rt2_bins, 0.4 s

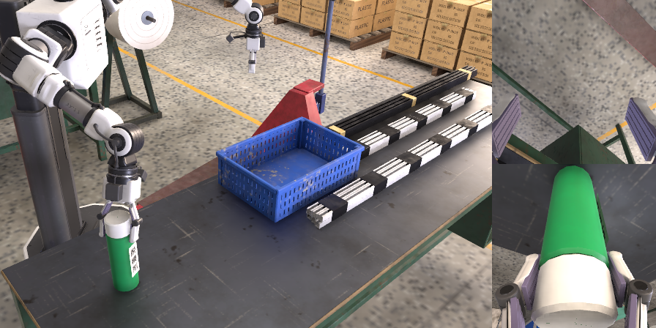R 424 -799 990, -7 -34 -94, 98 -19 0, 61. L 680 246 1000, 0 0 -100, 0 100 0, 96. Camera 742 -1672 1739, -3 85 -53, 100 6 3

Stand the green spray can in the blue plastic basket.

0 128 128 165 128 128 128 120 128 128 128 128 128 128 0
